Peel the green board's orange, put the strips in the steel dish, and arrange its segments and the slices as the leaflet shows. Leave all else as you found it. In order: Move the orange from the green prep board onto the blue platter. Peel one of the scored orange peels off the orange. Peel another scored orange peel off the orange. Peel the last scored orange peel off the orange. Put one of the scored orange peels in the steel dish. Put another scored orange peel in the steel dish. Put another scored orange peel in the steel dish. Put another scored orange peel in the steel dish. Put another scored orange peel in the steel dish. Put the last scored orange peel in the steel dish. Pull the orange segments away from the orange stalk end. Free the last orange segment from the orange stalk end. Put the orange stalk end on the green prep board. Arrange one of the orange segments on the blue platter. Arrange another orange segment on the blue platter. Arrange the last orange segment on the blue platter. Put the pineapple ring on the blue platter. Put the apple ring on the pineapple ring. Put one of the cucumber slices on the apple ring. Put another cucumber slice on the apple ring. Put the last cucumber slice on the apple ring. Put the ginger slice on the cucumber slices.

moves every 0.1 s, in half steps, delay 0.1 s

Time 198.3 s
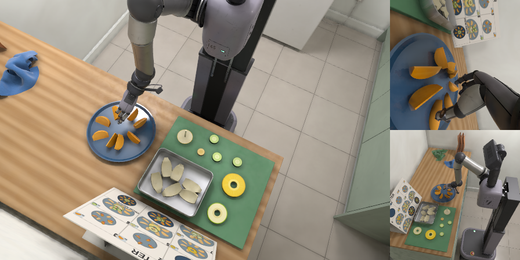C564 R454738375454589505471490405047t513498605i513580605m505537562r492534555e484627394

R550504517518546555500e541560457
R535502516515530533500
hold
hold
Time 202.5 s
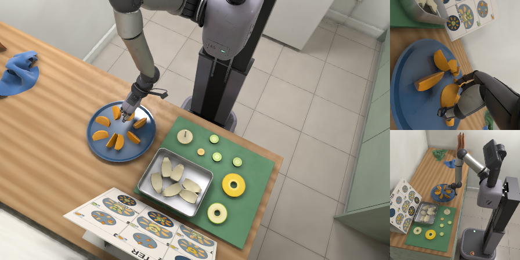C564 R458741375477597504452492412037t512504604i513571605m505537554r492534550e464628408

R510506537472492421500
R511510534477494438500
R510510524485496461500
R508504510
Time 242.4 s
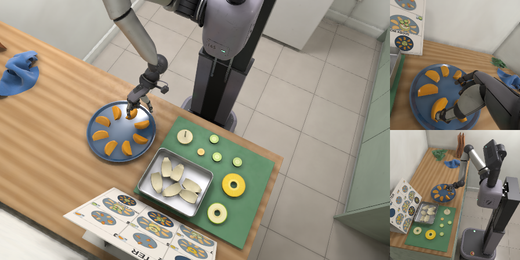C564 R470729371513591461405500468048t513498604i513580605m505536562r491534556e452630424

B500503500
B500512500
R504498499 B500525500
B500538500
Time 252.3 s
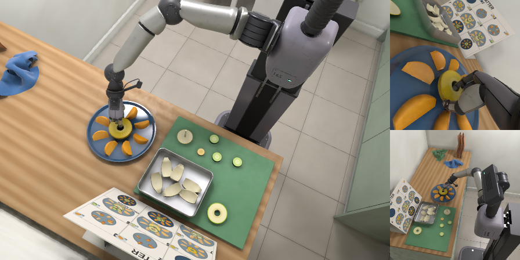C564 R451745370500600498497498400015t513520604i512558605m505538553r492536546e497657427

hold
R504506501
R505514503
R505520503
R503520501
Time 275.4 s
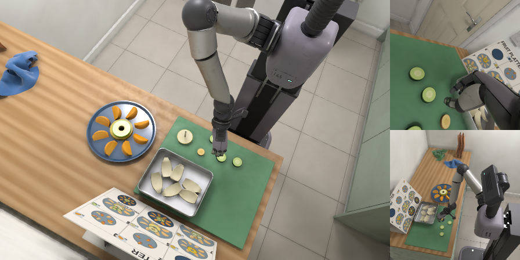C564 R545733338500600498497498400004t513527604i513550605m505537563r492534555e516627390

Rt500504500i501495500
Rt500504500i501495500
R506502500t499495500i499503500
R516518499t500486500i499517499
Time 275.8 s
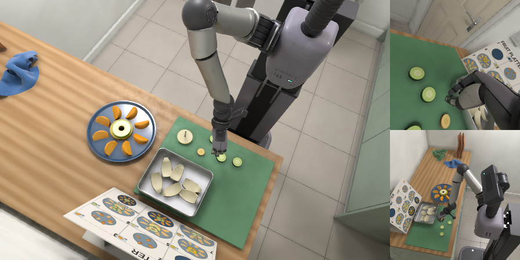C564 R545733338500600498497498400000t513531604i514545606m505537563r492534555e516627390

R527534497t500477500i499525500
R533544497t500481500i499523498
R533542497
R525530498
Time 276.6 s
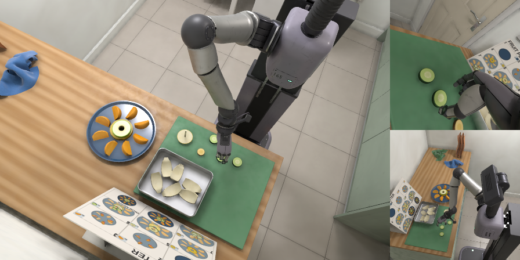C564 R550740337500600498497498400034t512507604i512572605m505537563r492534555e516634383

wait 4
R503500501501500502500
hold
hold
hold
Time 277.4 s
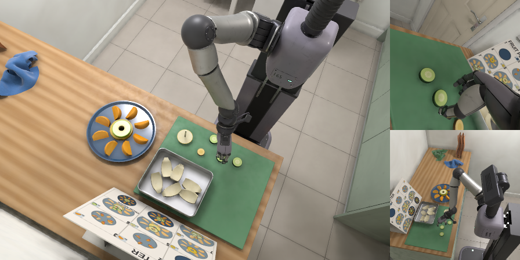C564 R550741337500600498497498400035t512507604i513572605m505537563r492534555e516634382

R502514499
R502528499
R502536499
R503536501
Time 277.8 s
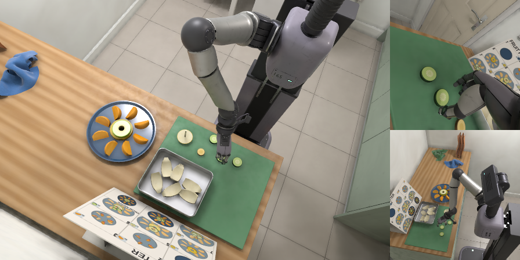C564 R550743337500600498497498400035t512507604i513572605m505537563r492534555e516636381

R503532501
R503528501
R503520501
hold
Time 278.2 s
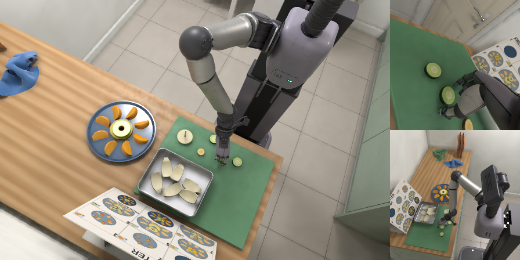C564 R551748338500600498497498400035t512507604i513572605m505537563r492534555e515641379

hold
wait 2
Rt500505500i500495500
hold
Ri500495500
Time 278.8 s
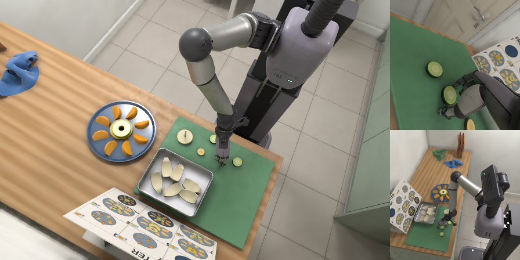C564 R551749338500600498497498400034t512507604i513571605m505537563r492534555e515642379

Rt500505500i500495500
Ri500495500
Rt500505500i500495500
Ri500495500
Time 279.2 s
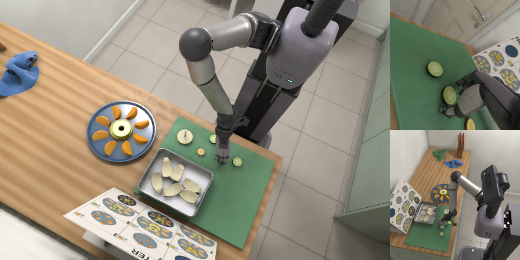C564 R551749338500600499497499400028t512510604i513564605m505537563r492534555e515642379

Rt500505500i500495500
Ri500495500
Ri500497500
Rt501509499i501494498m500500498r500500498
Rt501510499i501493498m500500497
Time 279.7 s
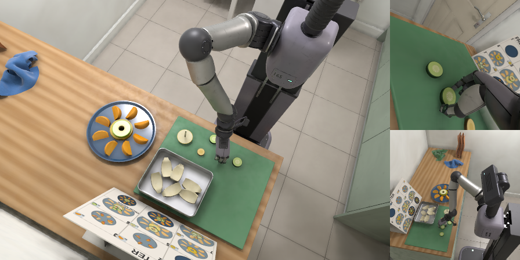C564 R551749338500600499497499400025t512511605i512560606m505537563r492534555e515642379

R501492497t501512498i501492498r500500497
R501474497t501511499m500500497
R502456499i501492499m500500497r500500498
R503442501r500500498
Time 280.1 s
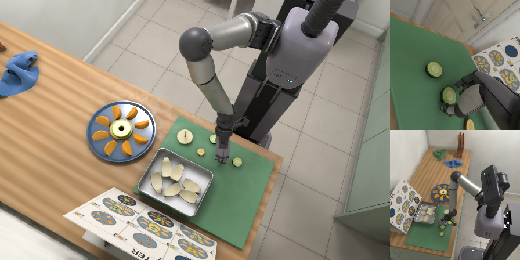C564 R551748337500600498497498400023t512513604i513559605m505537559r492534552e515641379

R501436502t500509499i501491498m500500497r500500498e508442531
R498432501
R491428503500502500500m500500497r500500498
R479422505
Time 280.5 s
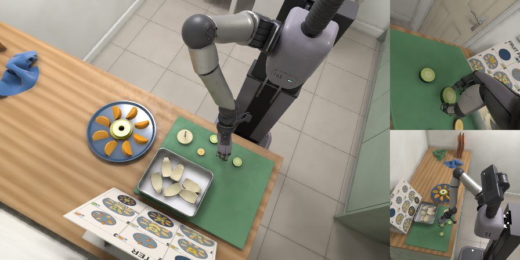C564 R550739338500600498497498400022t512513604i513560605m505537556r492534550e516633383

R453426510500504500500
R419436517500506500500m500501498r500501498
R385454522500510500500
R362472528500510500500
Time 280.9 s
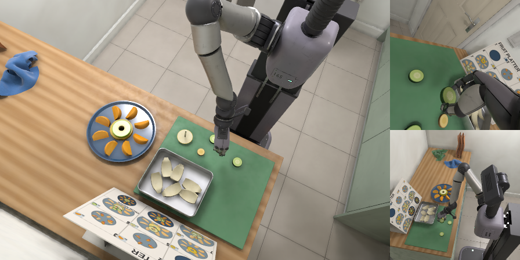C564 R544728339500600498496498400022t512513604i513559605m505537554r492534548e517622393

R348488530500512500500
R342496532500512500500t501509499r500501499
R338498533501512502500
R338498533501512502500
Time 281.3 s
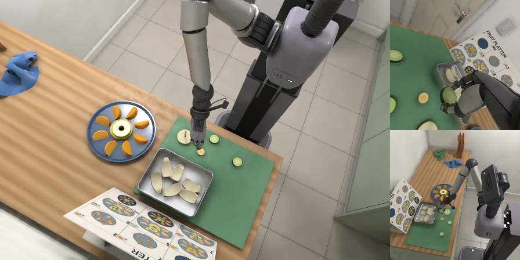C564 R522725343500600498490498401023t512513604i513559605m505538552r492535547e513621409

R339500535503512501500
R339500535503512501500
R338500533503512501500
R338498533500512500500
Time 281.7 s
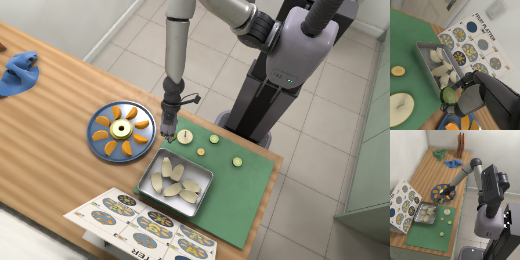C564 R497725348500600498484498401023t512513605i513559605m505538552r492536546e509625418

R338498533500512500500
R336500534500514500500e473550509
R343506534501512502500e473556496
R354518530501512502500
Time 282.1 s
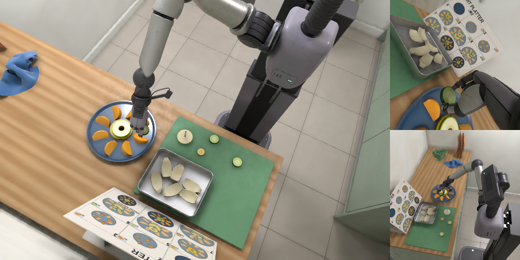C564 R472725352500600498478498403023t512513605i513559605m505538552r492536546e505632422

R382538525501510502500
R415558518
R448570513
R473572507
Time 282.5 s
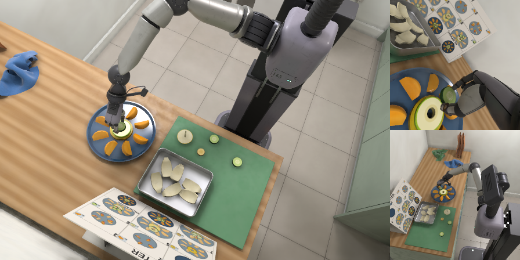C564 R450731356500600499472499404023t512513605i513559605m505538552r492536546e499645419

R489558506499502503500
R497536503
hold
hold
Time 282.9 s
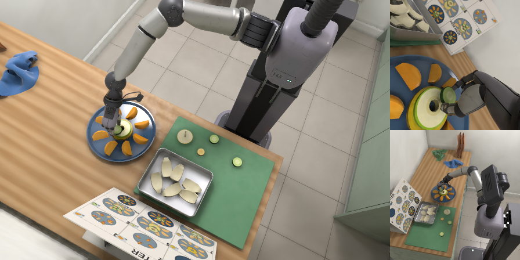C564 R448740357500600499472499404023t512513605i513559605m505538552r492536546e498651419

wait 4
R504498499
hold
R503496497
hold
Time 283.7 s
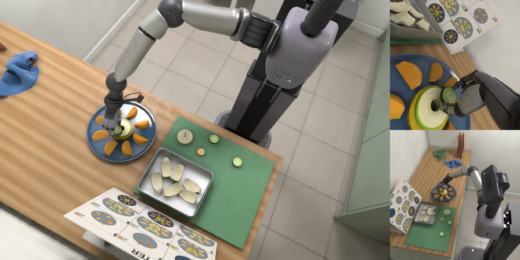C564 R448740357499600498471498404023t512513605i513559605m505538552r492536546e498652419

hold
hold
R504506499
R503516497
R503522497
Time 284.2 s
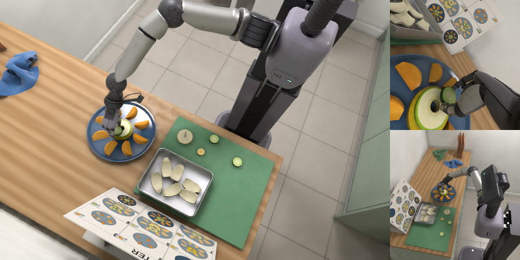C564 R448740357499600498471498404023t512513605i513559605m505538552r492536546e498652418

R501522497
R502514499
hold
hold
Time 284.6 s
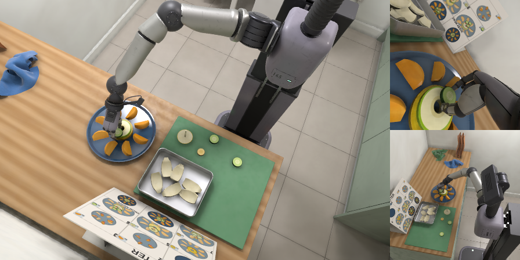C564 R448744356499600498471498404023t512513605i513559605m505538552r492536546e497654418

hold
Rt500507499i500494499
Rt500502500i500498500
Rt500499500i500501500
Rt500498500i500502500
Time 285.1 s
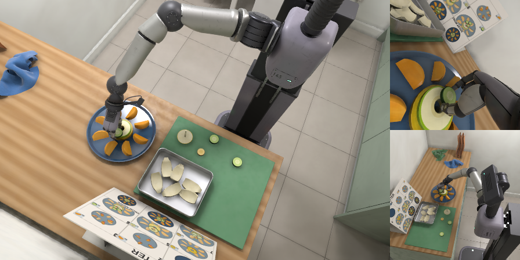C564 R448744357499600498471498404025t512512605i512561605m505538552r492536546e497654418

Rt500497500i500503500
Rt500496500i500504500
Rt500494500i500508500m500499504r500499504
Rt500498500m500500505r500498506
Rm500500506r500498507
Rm500500505
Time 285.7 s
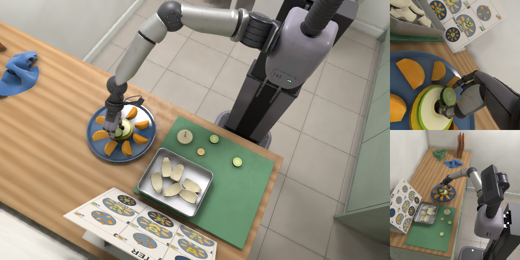C564 R448744357499600498471498404033t512507605i512569605m505537555r492535550e497655418

R502496499m500500504r500500503
R502480499m500499503
R502462499
R504438499m500500501r500500501
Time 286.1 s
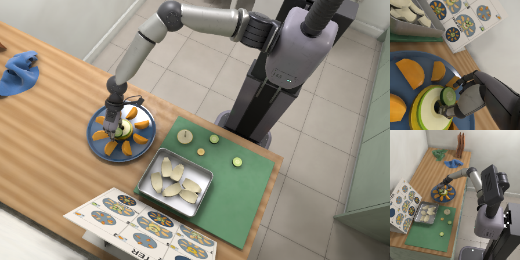C564 R448744357499600498471498404033t512508605i512570605m505537561r492534555e497654418

R509424497m500500501
R540426487
R576438475500502500500
R614460462500504500500
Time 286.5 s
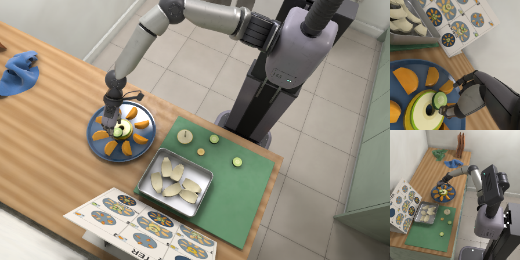C564 R449734356499600498471498404033t512508605i512570605m505536562r492534555e499647419

R641478455500506500500
R657490452
R663496452502506499500
R666498453
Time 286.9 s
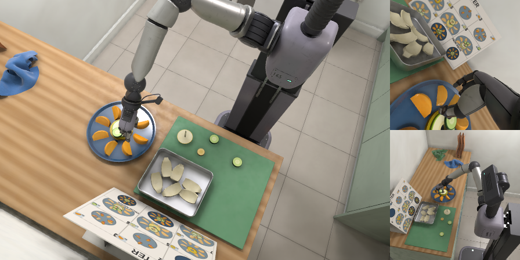C564 R468729349499600498469498405033t512508605i512570605m505536562r492534555e503635418

R666498455500506500500
R667498458e533460442
R669500462500504500500e534468438
R668500467500504500500
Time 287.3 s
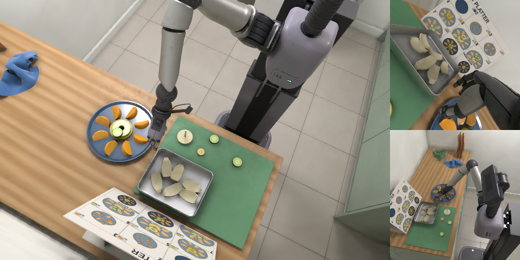C564 R493729342499600498466498406033t512508605i512570605m505536562r492534555e509626409

R669500470502506499500
R671500474
R671498476499504498500
R673500480499504498500e561494406
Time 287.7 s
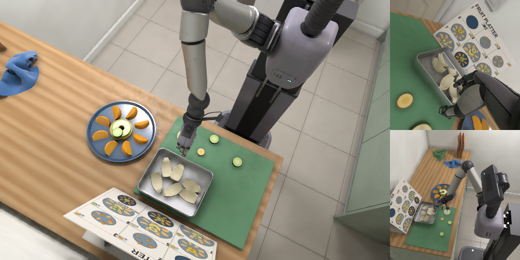C564 R518729337499600498463498407033t512508605i512570605m505536562r492534555e515622398

R671500482499506498500e569498403
R673500486e581502401
R669504488500504500500e590508402
R647524493500504500500
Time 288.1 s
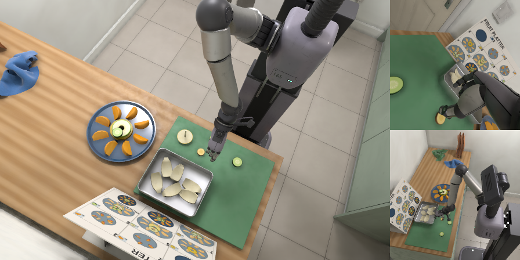C564 R548729334499600498461498408033t512508605i512570605m505536562r492534555e529621379

R618546494
R577562497
R544564498
R519548500
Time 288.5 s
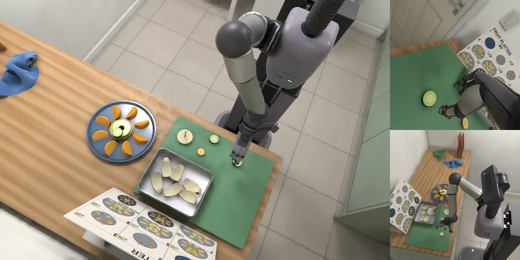C564 R564734333499600498459498409033t512508605i512570605m505536562r492534555e538627369

R507528502
hold
hold
hold
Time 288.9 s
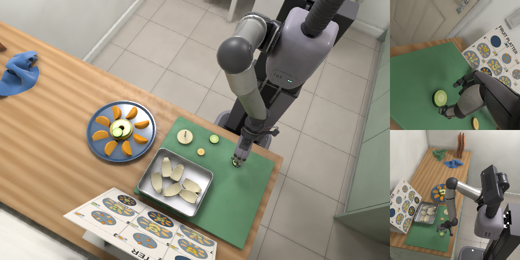C564 R566740333499600498459498409033t512508605i512570605m505536562r492534555e539633364

hold
hold
hold
R500500500
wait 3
R500514500t500499500i500502500
R500528500
R501536502
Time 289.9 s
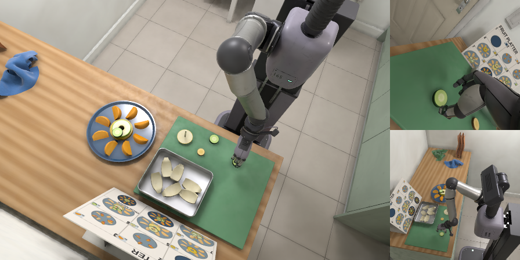C564 R566741333499600498459498409033t512508605i512570605m505536562r492534555e539633364

R503536501
R502532499
R502528499
R503520501
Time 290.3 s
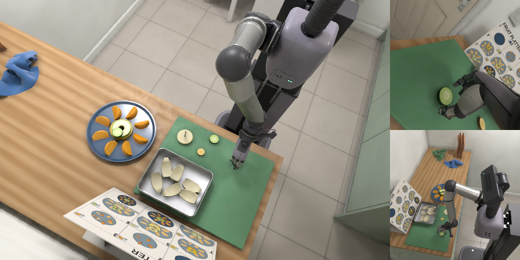C564 R566746333499600498459498409034t512507605i512572605m505536562r492534555e539638361

hold
hold
hold
Rt500504500i500496500
Rt500505500i500495500
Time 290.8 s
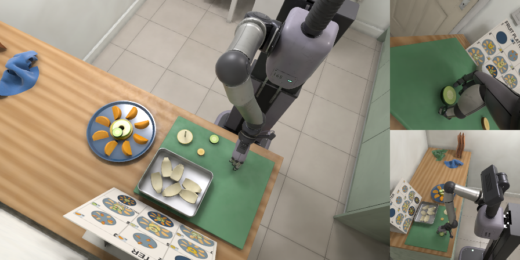C564 R566749333499600498459498409034t512507605i512572605m505536562r492534555e539641360

Ri500495500
Rt500504500i500495500
Rt500504500i500495500
Rt500504500i500495500
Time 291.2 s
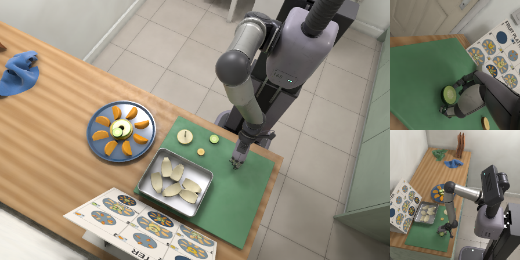C564 R566749333499600498459498409029t512510605i512566605m505536562r492534555e539641360

Rt500504500i500495500
Rt500504500i500495500
Rt500501500i500499500
Rt501506499i501495499m500500499r500500499
Rt501510499i501492498m500500497r500500497
hold
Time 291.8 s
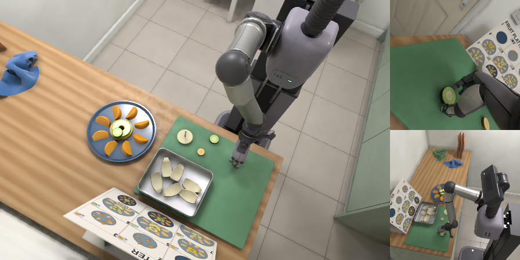C564 R566749333499600498459498409024t512512604i513561605m505536562r492534555e539641360

R500498500t501510499i501492499m500500497
R500482500m500500497r500500498
R500462500t501508499i501493499r500500498
R500444500t500504499i500495499m500500497r500500498
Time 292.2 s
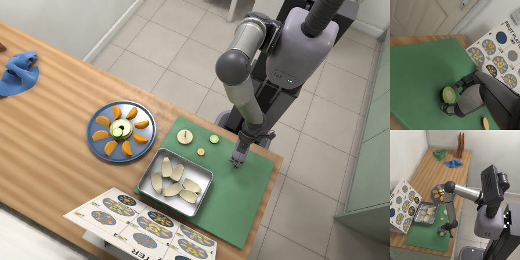C564 R566748333499600498459498409022t513514604i513560605m506537558r492534552e539640360

R498432501i500496499r500501498
R487424500m500500499r500501499
R469420502500498500500t500505500
R434426503500496500500e455428580
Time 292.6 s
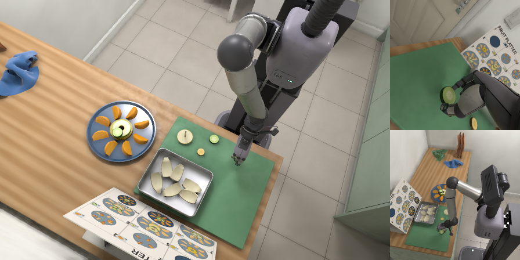C564 R565738333499600498459498409023t513513604i512561605m506537556r492535550e539631365

R399438508500494500500e433442596
R368460510500492500500e416462606
R346478514500490500500e410482610
R336492519500488500500t500506499i501494499m500500501e413496612
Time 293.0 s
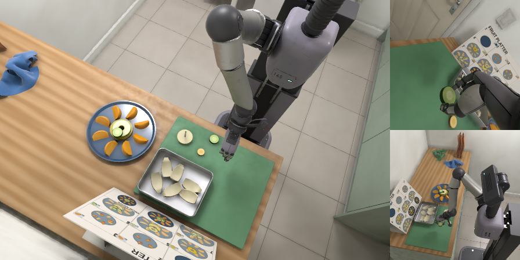C564 R550729334499600498462498407023t513513605i512561605m506537556r492535550e530621378

R331498525501488502500t500507499i501493499e419506612
R332500533501488502500t500508499m500501499r500501499e428512611
R333500537501490502500t500508499i501492499e437518608
R333500543501490502500t500509499i501491498m500500498r500501498
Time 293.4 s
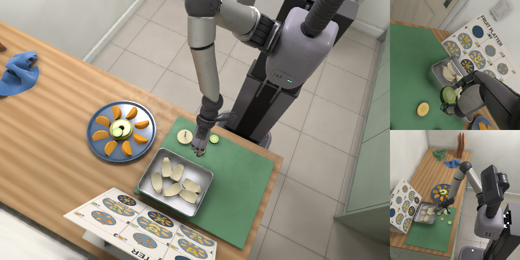C564 R524728337499600498468498405023t512513604i512560605m506537556r492535549e517622395

R335500549501490502500m500500498
R337498555503488501500
R339498560502488499500
R341498566502488499500
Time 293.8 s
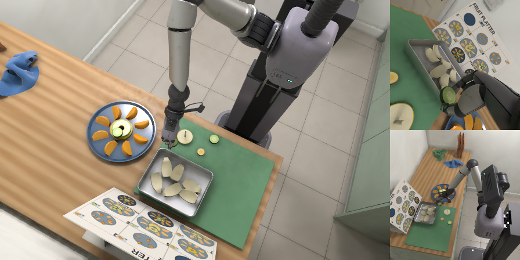C564 R498728344499600498474498403023t512513604i512560605m506537554r492536548e509625411

R343500572500490500500
R346502575501490502500
R353506577501490502500
R373524568501490502500
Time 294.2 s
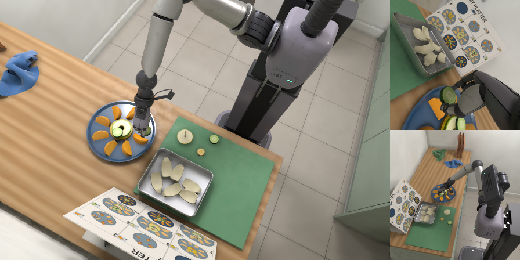C564 R474728354500600498480498402023t512513604i512560605m506537554r492536548e504633424

R400544555
R436562536
R465566520
R486550509
